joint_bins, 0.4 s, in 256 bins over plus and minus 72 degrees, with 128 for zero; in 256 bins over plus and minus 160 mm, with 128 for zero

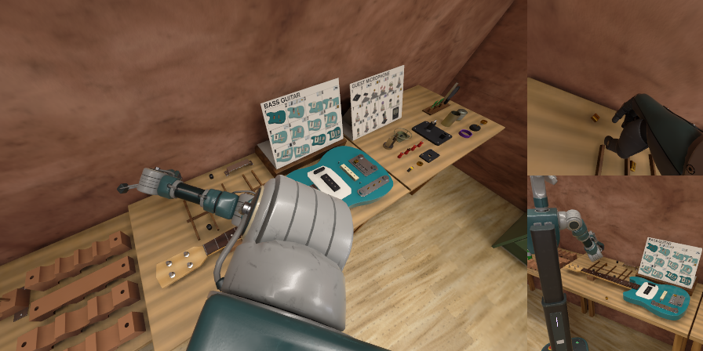R joints 17 24 -4 80 -7 -77 61, 556 -399 86, 0 1 -100, 51 -86 -1, 16, tips 15 25 124, 16 68 126, 7 44 74, -10 40 66, -21 40 59. Torso joints 857. Base. Head -74 53. Camera 73 -76 771, 16 -58 -80, -96 -27 0

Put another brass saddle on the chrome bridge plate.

149 120 125 87 115 136 148 43 128 128 128 128 128 128 128 128 128 128 128 128 128 128 128 127 128 128 128 128 128
